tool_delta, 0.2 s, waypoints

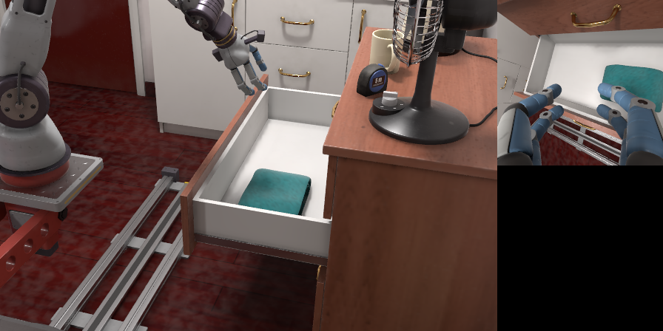R 26 597 1422, 49 81 32, 0 37 -93, 52, tips 19 -34 146, 18 34 146, -18 34 147, -18 -34 146. Camera 916, 0 52 86, 100 -1 0

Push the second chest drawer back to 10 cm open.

R461496512495502509500t500500500i500500500m500501500r500500500
